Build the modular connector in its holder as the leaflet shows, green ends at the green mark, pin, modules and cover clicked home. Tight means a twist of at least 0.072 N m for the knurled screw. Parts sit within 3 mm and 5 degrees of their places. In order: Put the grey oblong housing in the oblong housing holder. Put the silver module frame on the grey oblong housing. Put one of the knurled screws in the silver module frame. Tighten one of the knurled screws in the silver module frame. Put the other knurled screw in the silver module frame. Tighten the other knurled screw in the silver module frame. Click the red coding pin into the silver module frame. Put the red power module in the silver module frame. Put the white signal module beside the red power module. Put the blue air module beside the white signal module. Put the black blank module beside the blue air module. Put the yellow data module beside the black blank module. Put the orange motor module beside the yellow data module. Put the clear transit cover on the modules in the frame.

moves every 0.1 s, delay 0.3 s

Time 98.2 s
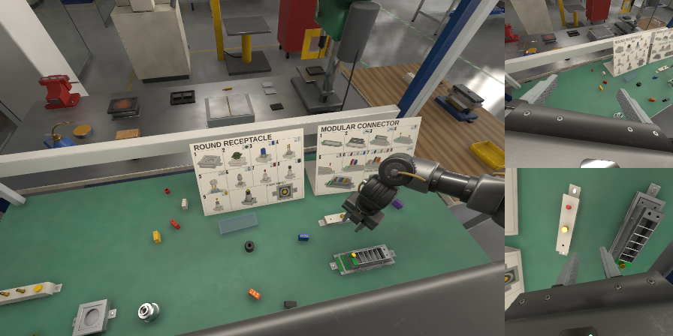C552 R585683337500600500578500437039e630591304 L363589277526550583592513464110e368530163 E489552

R501502514500454500500
R501502514500454500500
R501503514500453500500
R501504513500454500500
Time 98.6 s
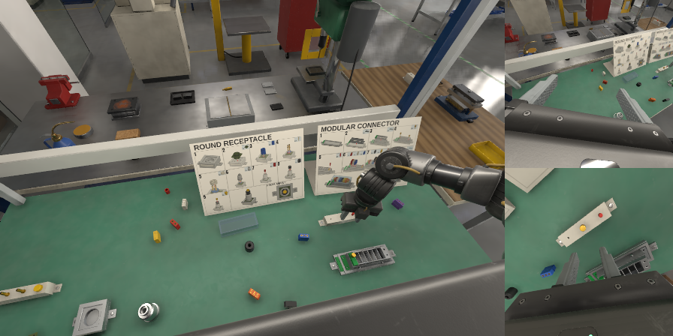C552 R586683342500600500600500490039e629589308 L363589277526550583592513464110e368530163 E489552

R501506512501456500500
R500510509501464500500
R500513506500474500500
R501510503500486500500
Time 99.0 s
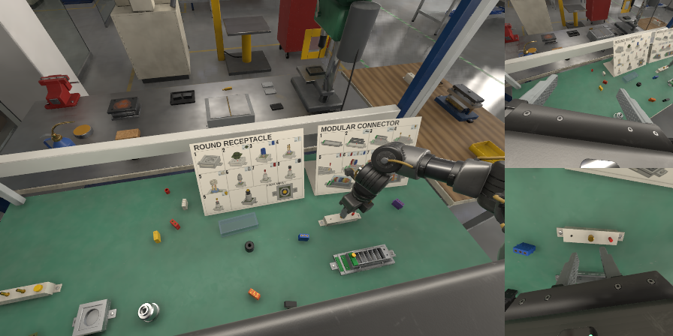C552 R586685349500600500579500561039e625588312 L363589277526550583592513464110e368530163 E489552

hold
hold
hold
hold
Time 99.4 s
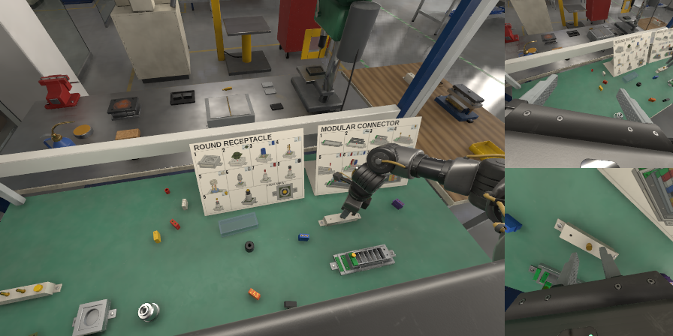C552 R586689351500600500556500583039e623589314 L363589277526550583592513464110e368530163 E489552

hold
R500507500500500500486
R500514499
R499517499
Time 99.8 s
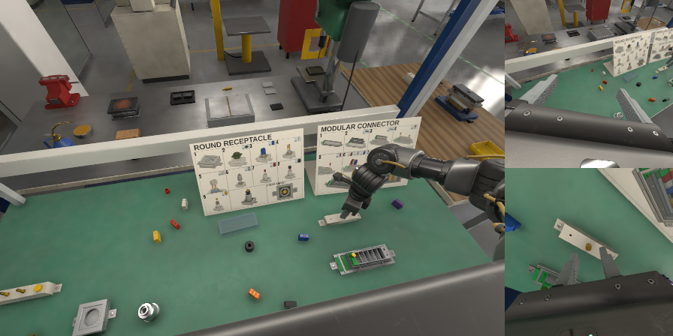C552 R586689351500600500556500583039e623589313 L363589277526550583592513464110e368530163 E489552

R500515500
R500512500
R500510500
R500506500
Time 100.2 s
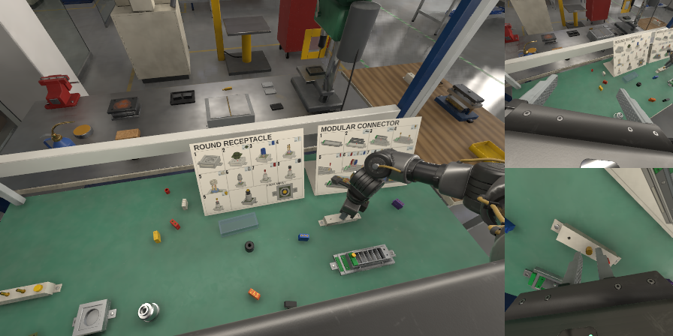C552 R586695351500600500556500583025e622592313 L363589277526550583592513464110e368530163 E489552

hold
hold
R500499500500500500483
hold
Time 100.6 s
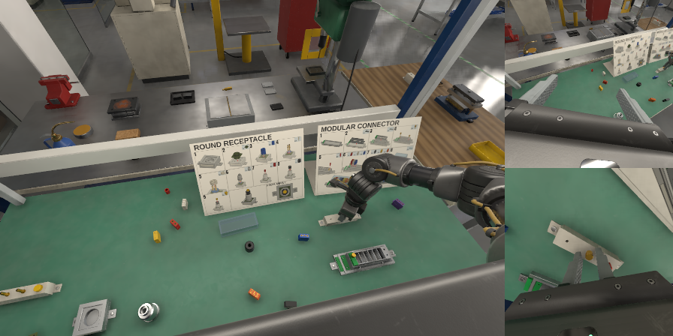C552 R586698351500600500556500583025e620594313 L363589277526550583592513464110e368530163 E489552

hold
hold
hold
hold
R500499500500500500496
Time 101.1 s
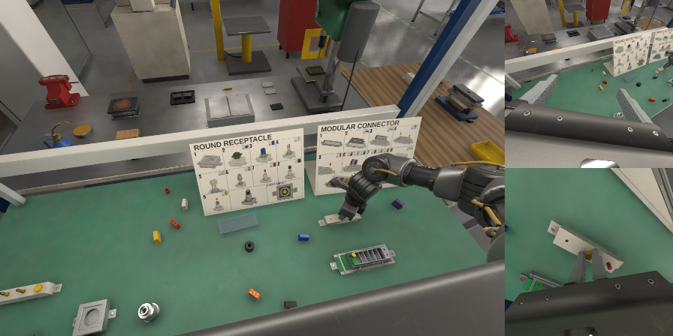C552 R586698351500600500556500583012e620594313 L363589277526550583592513464110e368530163 E489552

R500496500
R500492500
R500487500
R500483500
R500480500
R500481500
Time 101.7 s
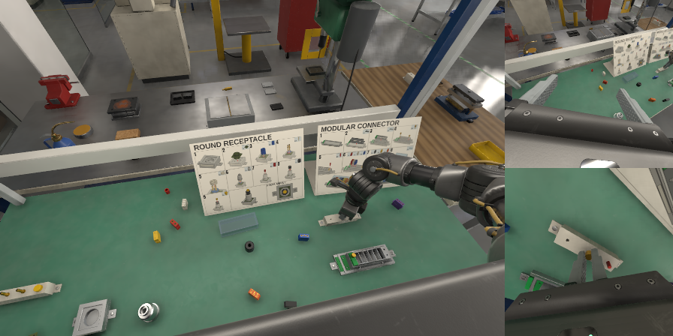C552 R586696351500600500556500583012e622592313 L363589277526550583592513464110e368530163 E489552

R500488500
R500496500
hold
hold
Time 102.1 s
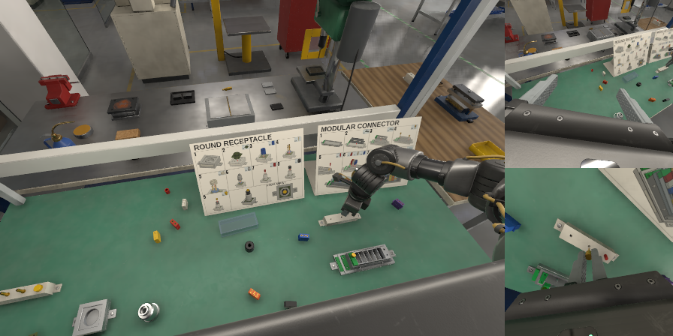C552 R586689351500600500556500583012e624589313 L363589277526550583592513464110e368530163 E489552

R501487499500499500500
R504475496500497500500
R514475487500490500500
R524483476500484499500
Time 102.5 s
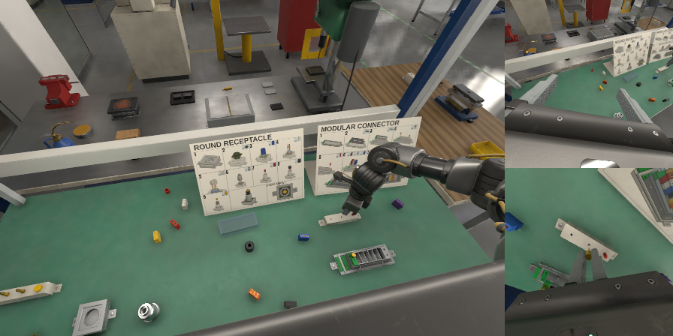C552 R586687351500600500556500583012e624589313 L363589277526550583592513464110e368530163 E489552

R531491468500479499500
R533497464500476500500
R532499461500475500500
R529500460500476500500
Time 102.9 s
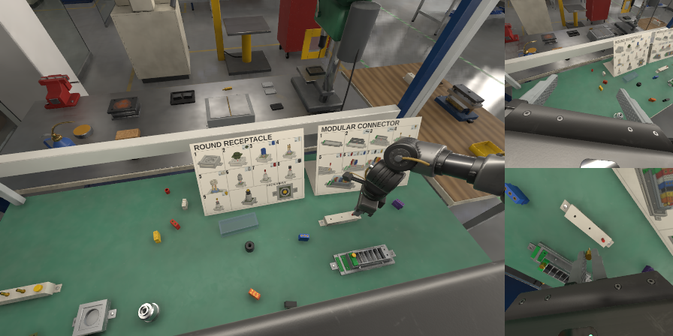C552 R593678344501600501541499591012e632582309 L363589277526550583592513464110e368530163 E489552

R524500462499478500500
R520501465499480500500
R516504469499482500500
R513508473499485501500
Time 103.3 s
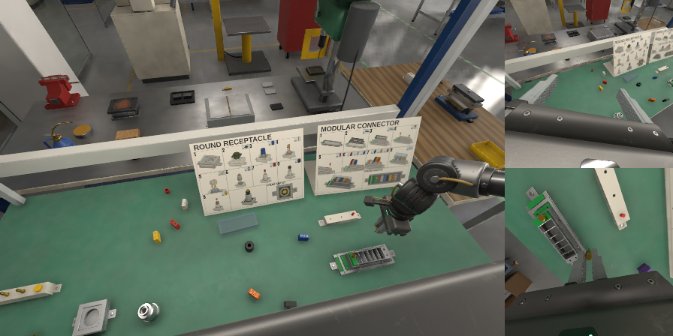C552 R606678328501600501506499600012e643574296 L363589277526550583592513464110e368530163 E489552

R509514480499490501500
R506517489500495500500
R502512496500498500500
R500504499500499500500
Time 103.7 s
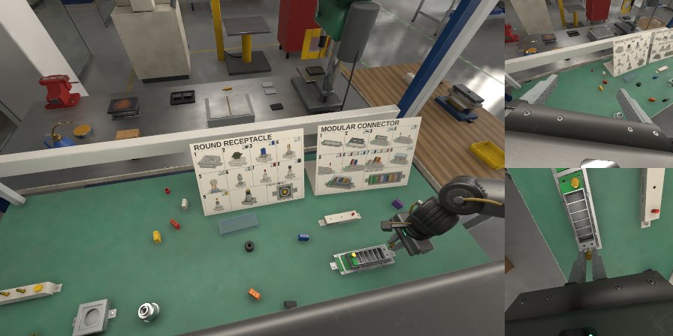C552 R613680315500600500481500598012e648569287 L363589277526549583592513464110e368530163 E489552

hold
hold
R501500500
R501501501
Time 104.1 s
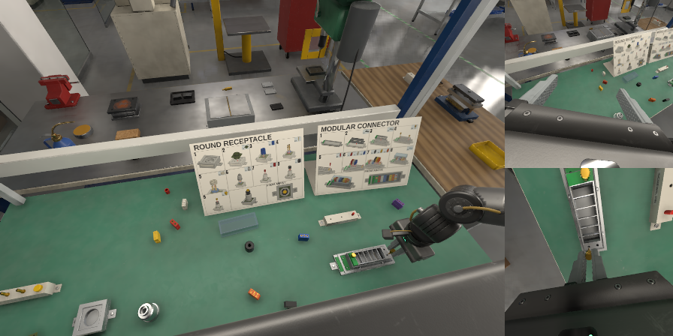C552 R613684313500600500478500598012e648571286 L363589277526550583592513464110e368530163 E489552

R500504501
R499505500
R500505500
R500505500
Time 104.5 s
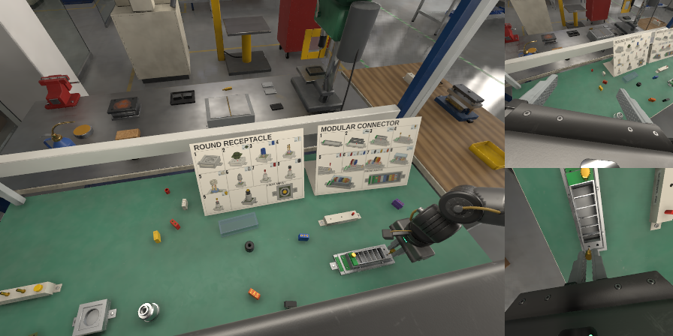C552 R614684313500600500478500598012e648571286 L363589277526550583592513464110e368530163 E489552

R500505500
R500505500
R500505500
R500505500
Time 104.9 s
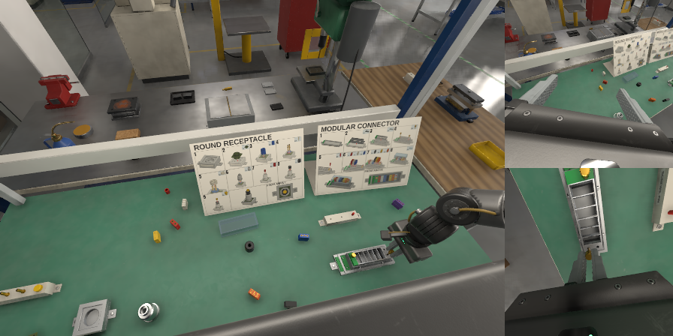C552 R614687313500600500478500598012e648572287 L363589277526550583592513464110e368530163 E489552

hold
hold
hold
R500502500
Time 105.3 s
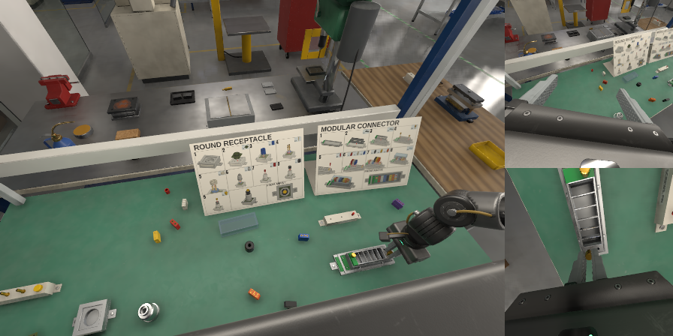C552 R613689313500600500478500598012e647574287 L363589277526550583592513464110e368530163 E489552

R500504500
R500505500
R500505500
R500504500
R500503500501504500500
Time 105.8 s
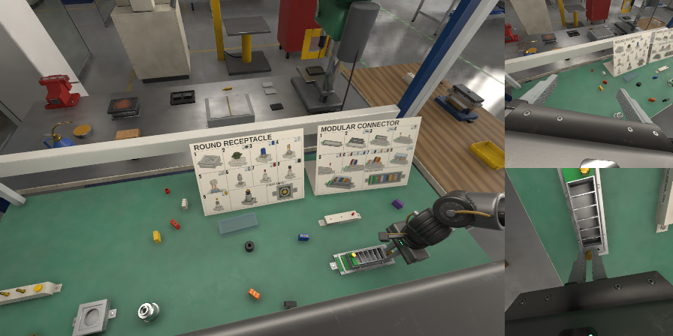C552 R614690313500600500478500598012e647574287 L363589277526550583592513464110e368530163 E489552

R500501500501523500500
R500501500500543500500e499500502
R500501500500554500500
R500501500500556500500
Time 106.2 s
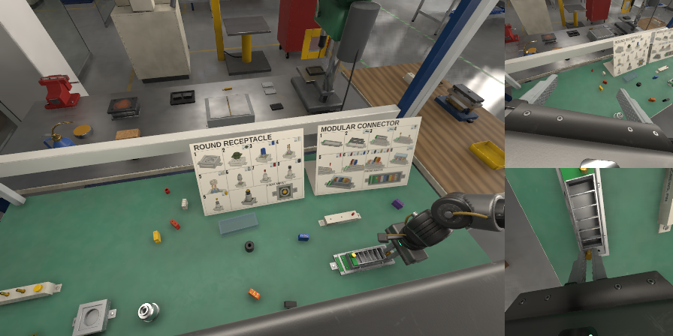C552 R614691313500600500480500598012e647575287 L363589277526550583592513464110e368530163 E489552

R500501500500556500500
R500501500500556500500
R500501500500557500500
R500501500500557500500
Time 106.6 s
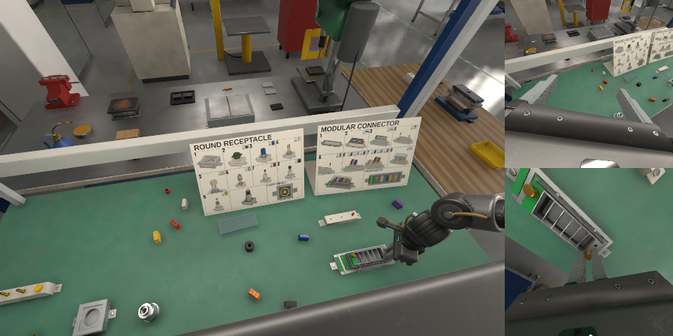C552 R614691313500600500549500587012e647575287 L363589277526550583592513464110e368530163 E489552

R500501500500556500500
R500501500500556500500
R500501500501556500500
R500501500501556500500
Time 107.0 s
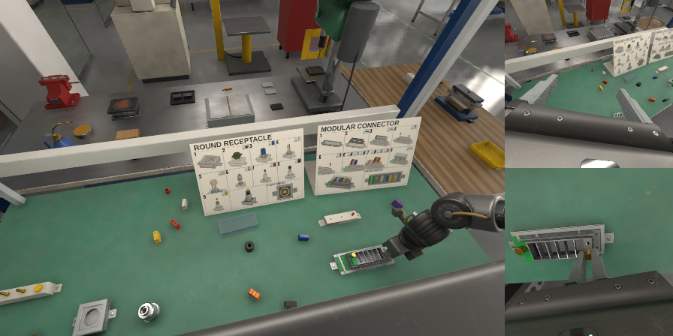C552 R614692313500600500597500523012e647576287 L363589277526550583592513464110e368530163 E489552

R500501500500556500500
R499501500500556500500
R499501500500556500500e500500501
R499501500500556501500
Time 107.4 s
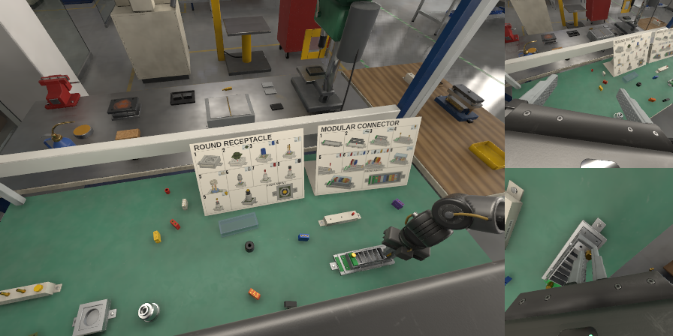C552 R614692313500600500583500445012e647577285 L363589277526550583592513464110e368530163 E489552

R499501500500556501500
R500501500500556501500
R500501500500556500500
R500501500500557500500
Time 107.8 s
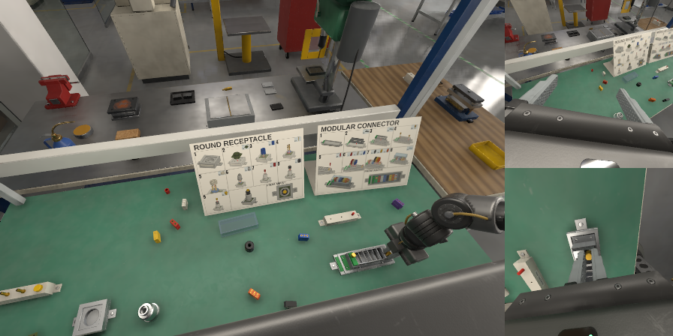C552 R614691313500600500516500401012e647577285 L363589277526550583592513464110e368530163 E489552

R500501500500557500500
R499501500500556500500
R499501500500556501500
R500501500500556501500
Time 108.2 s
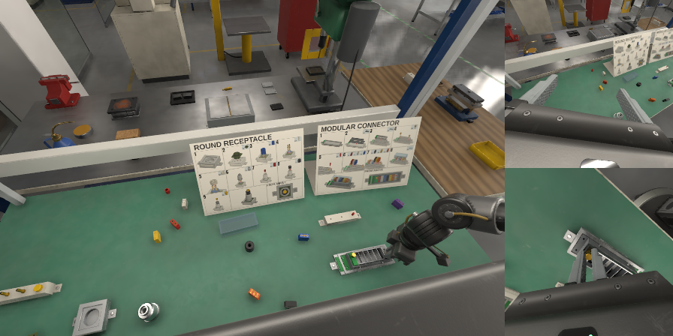C552 R614691313500600500439500421012e647578284 L363589277526550583592513464110e368530163 E489552

R500501500500555500500
R500501500500556500500
R500501500500556500500e500500500
R500501500500553500510
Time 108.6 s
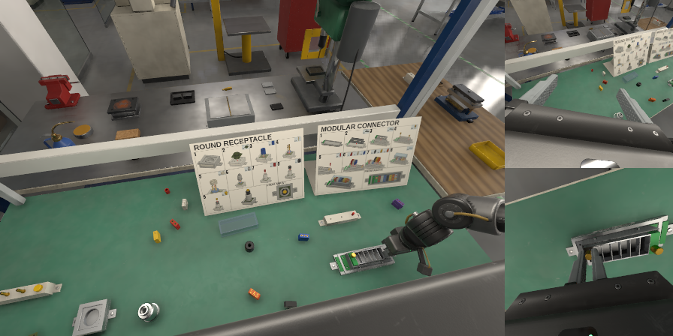C552 R614691313500600500400500492012e647579283 L363589277526550583592513464110e368530163 E489552

R500501500500533500509
hold
R500501500500502500500
R500500500500496500500
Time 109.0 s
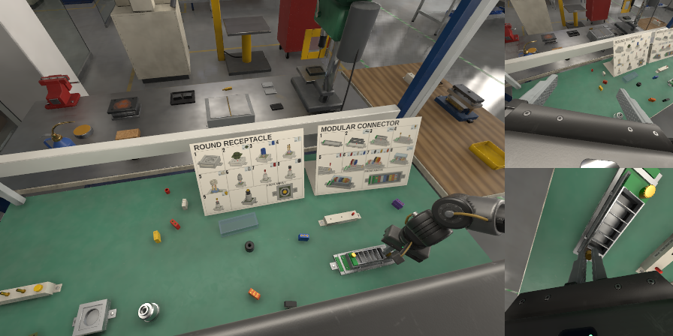C552 R614692313500600500429500570012e647580282 L363589277526550583592513464110e368530163 E489552

R500499500500477500500
R500499500500456500500
R500500500500445500500
R500500500500443500500
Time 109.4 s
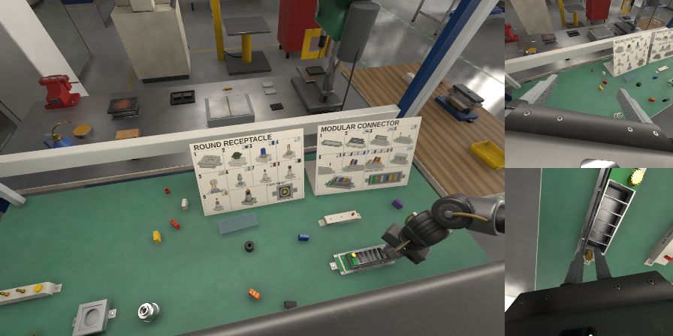C552 R614692313500600500431500572021e647580282 L363589277526550583592513464110e368530163 E489552

R500500500500444500500
R500500500500443500500
R500500500500443500500
R500500500500443500500
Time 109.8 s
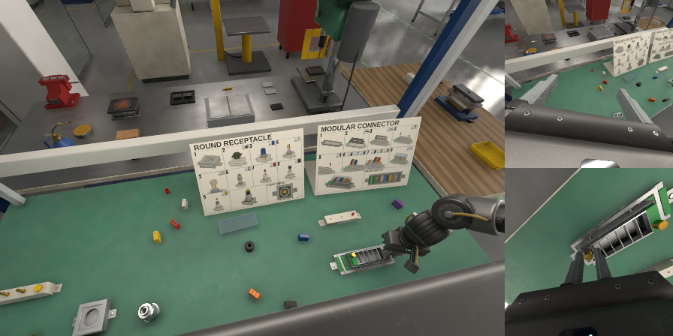C552 R614692313500600500400500509021e647579283 L363589277526550583592513464110e368530163 E489552

R500500500500444500500
R500500500500443500500
R500500500500443500500e500496504
R500500500500444500500
